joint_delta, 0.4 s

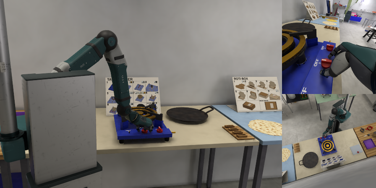R joints 89 45 125 -38 47, 102 -527 892, 44 -30 -84, -57 -82 0, 34, tips 15 13 124, 15 80 126, 6 44 71. Torso joints 708. Base. Camera -970 248 1464, 79 -55 -26, -56 -83 3

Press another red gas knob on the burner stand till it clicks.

R498475485572419501t500500500i500500500m500500502 B500500500
